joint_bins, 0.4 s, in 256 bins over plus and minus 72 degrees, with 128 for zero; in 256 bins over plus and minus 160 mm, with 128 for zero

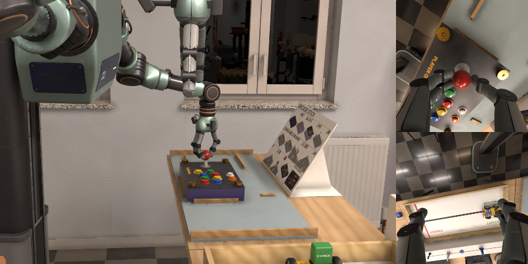R joints 28 98 125 -67 109 127, 330 -399 534, 0 0 -100, 0 100 0, 126, tips 0 -75 146, 12 74 147, -12 74 147. L joints 0 59 59 63 -75 -169, 357 673 111, -1 0 -100, 78 62 -1, 28, tips 0 24 145, 12 -21 147, -12 -22 146. Torso joints 906. Base. Camera 357 -1232 649, -2 97 -23, 100 2 2

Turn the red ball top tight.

128 128 128 128 128 128 255 128 128 128 128 128 128 128 128 128 127 129 129 129 130 131 57 128 130 129 128 124 129 128 126 128 128 128 128 128
